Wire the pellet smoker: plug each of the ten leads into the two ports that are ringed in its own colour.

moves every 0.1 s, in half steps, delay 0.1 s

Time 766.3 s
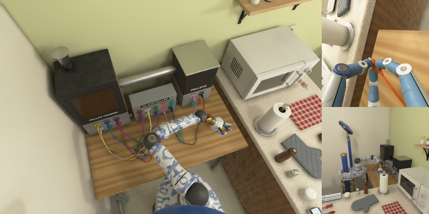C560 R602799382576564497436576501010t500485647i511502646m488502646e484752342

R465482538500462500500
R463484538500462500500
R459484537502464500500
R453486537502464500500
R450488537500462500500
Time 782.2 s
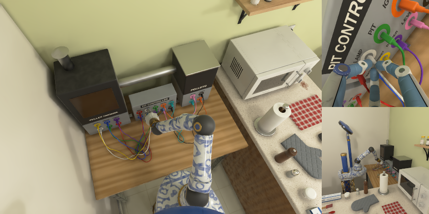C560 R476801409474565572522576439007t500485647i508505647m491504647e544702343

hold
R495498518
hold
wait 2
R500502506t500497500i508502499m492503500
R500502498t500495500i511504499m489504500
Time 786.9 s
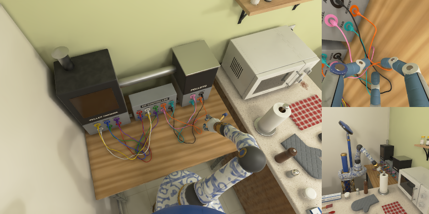C560 R571798391480581555527558423024t500480647i518510647m483510646e582687302

done
